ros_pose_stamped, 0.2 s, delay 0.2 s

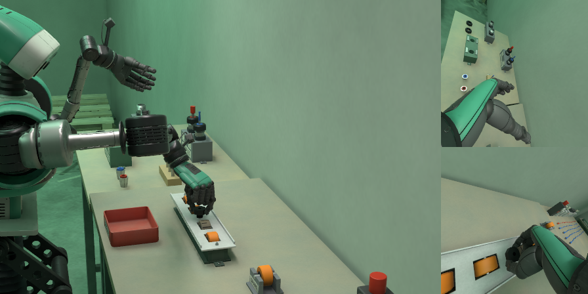R 503 -23 72, 0 0 -100, 71 -71 0, 15, tips 16 26 124, 15 68 125, 7 43 66, -9 40 59, -21 40 53. L 443 362 375, 90 -29 -34, -12 -89 44, 96, tips 15 12 123, 21 -106 124, 4 -106 125, -13 -107 122, -28 -104 102. Base. Camera 89 -1733 796, 25 92 -30, 96 -26 1
right_pose: {position: {x: 0.5033, y: -0.0234, z: 0.0723}, orientation: {x: 0.924, y: 0.382, z: 0.000, w: 0.001}}
right_gripper: {position: 0.0152}
right_thumb: {thumb_x: 0.0155, thumb_y: 0.0255, thumb_z: 0.1236}
right_index: {index_x: 0.0148, index_y: 0.0680, index_z: 0.1246}
right_middle: {middle_x: 0.0068, middle_y: 0.0434, middle_z: 0.0658}
right_ring: {ring_x: -0.0093, ring_y: 0.0402, ring_z: 0.0586}
right_little: {little_x: -0.0211, little_y: 0.0398, little_z: 0.0533}
left_pose: {position: {x: 0.4434, y: 0.3616, z: 0.3753}, orientation: {x: 0.816, y: 0.069, z: 0.530, w: 0.222}}
left_gripper: {position: 0.0960}
left_thumb: {thumb_x: 0.0150, thumb_y: 0.0120, thumb_z: 0.1231}
left_index: {index_x: 0.0211, index_y: -0.1057, index_z: 0.1242}
left_middle: {middle_x: 0.0040, middle_y: -0.1062, middle_z: 0.1253}
left_ring: {ring_x: -0.0126, ring_y: -0.1069, ring_z: 0.1215}
left_little: {little_x: -0.0281, little_y: -0.1044, little_z: 0.1022}
base: {forward: 0.0000, left: 0.0000, turn_left: 0.000}

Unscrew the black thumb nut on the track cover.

right_pose: {position: {x: 0.5041, y: -0.0245, z: 0.0712}, orientation: {x: 0.668, y: 0.744, z: -0.003, w: 0.001}}
right_gripper: {position: 0.0004}
right_thumb: {thumb_x: 0.0166, thumb_y: 0.0436, thumb_z: 0.1185}
right_index: {index_x: 0.0179, index_y: 0.0487, index_z: 0.1188}
right_middle: {middle_x: 0.0068, middle_y: 0.0444, middle_z: 0.0639}
right_ring: {ring_x: -0.0103, ring_y: 0.0412, ring_z: 0.0566}
right_little: {little_x: -0.0211, little_y: 0.0408, little_z: 0.0513}
left_pose: {position: {x: 0.4440, y: 0.3615, z: 0.3752}, orientation: {x: 0.816, y: 0.069, z: 0.530, w: 0.221}}
base: {forward: 0.0001, left: 0.0001, turn_left: 0.000}
